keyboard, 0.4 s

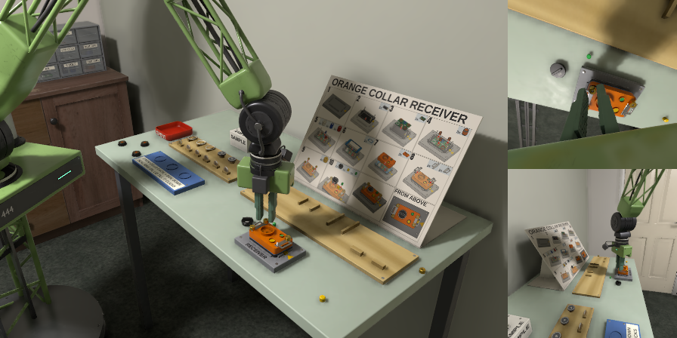R 20 545 809, 0 100 0, 95 0 -32, 16. Camera 1410, -1 46 89, 100 1 0

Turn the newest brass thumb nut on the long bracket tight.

> q35
